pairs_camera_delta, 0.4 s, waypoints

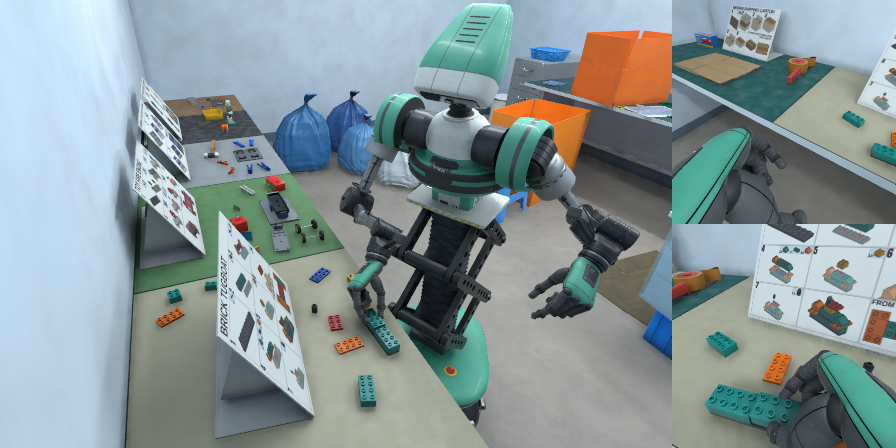R 92 229 1018, 26 96 -7, -91 22 -36, 14, tips 14 27 124, 15 67 125, 7 45 63, -10 43 56, -22 42 51. L 430 172 881, -59 58 57, 30 -49 82, 33, tips 15 -14 124, 15 -79 125, 7 -44 74, -10 -41 66, -21 -39 59. Base. Camera 754, 0 -86 -51

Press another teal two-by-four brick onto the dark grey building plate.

R: position x=+2 y=+3 z=-1 grip=-14 thumb thumb_x=+4 thumb_y=+31 thumb_z=-12 index index_x=+6 index_y=-31 index_z=-13 middle middle_x=+0 middle_y=+0 middle_z=+1 ring ring_x=+0 ring_y=+0 ring_z=+0 little little_x=+0 little_y=+0 little_z=+0 | L: position x=+0 y=+0 z=+0 grip=+1 thumb thumb_x=+0 thumb_y=+0 thumb_z=+0 index index_x=+0 index_y=+0 index_z=+0 middle middle_x=+0 middle_y=+0 middle_z=+0 ring ring_x=+0 ring_y=+0 ring_z=+0 little little_x=+0 little_y=+0 little_z=+0 | base forward=+0 left=+0 turn_left=+0.0
